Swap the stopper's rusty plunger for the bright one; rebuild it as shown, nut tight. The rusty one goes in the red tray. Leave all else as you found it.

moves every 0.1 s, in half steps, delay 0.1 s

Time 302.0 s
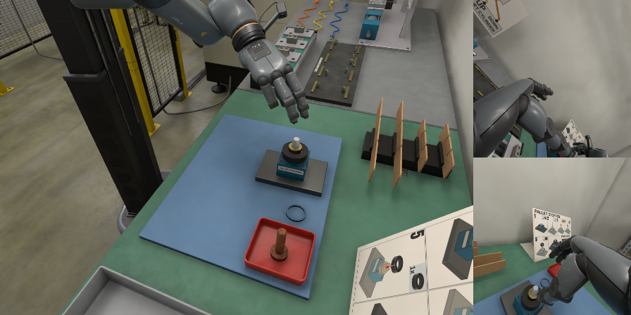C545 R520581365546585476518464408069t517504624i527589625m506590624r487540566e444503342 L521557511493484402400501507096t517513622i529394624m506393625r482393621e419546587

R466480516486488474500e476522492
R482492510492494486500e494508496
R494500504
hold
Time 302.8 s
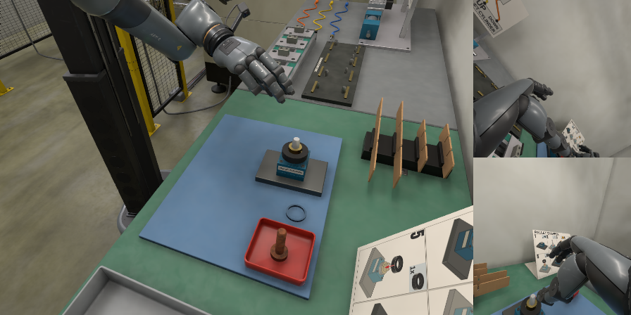C545 R515577368561574472518453414069t517504624i527589625m506590624r487540566e441506341 L521557511493484402400501507096t517513622i529394624m506393625r482393621e419546587

R500502498
hold
hold
hold
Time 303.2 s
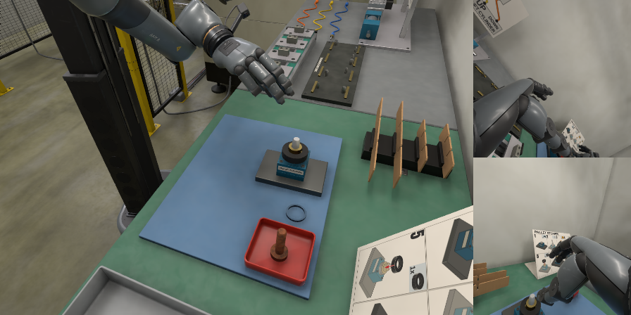C545 R515577367561574472518453414069t517504624i527589625m506590624r487540566e441506341 L521558511493484402400501507096t517513622i529394624m506393625r482393621e419546587

hold
hold
hold
hold
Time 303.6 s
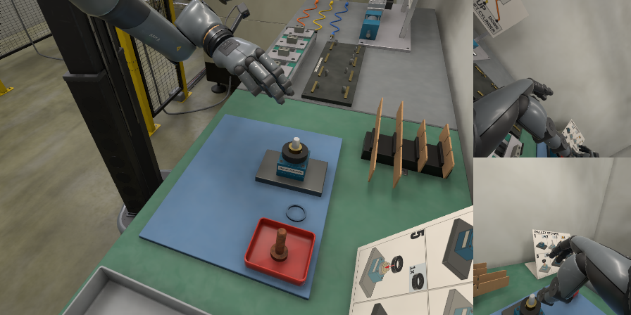C545 R515577367561574472518453414069t517504624i527589625m506590624r487540566e441506341 L521557511493484402400501507096t517513622i529394624m506393625r482393621e419546587

hold
hold
